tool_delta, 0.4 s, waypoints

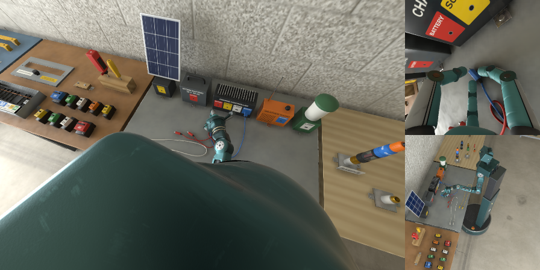R 51 697 426, -12 73 67, 12 68 -72, 25, tips 0 -21 152, 18 11 152, -18 10 152. Base. Head 41 64. Camera 720, 0 90 44, 100 0 0

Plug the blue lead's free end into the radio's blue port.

R500503503500500500493t500505500i497498500m504498500 B500500500
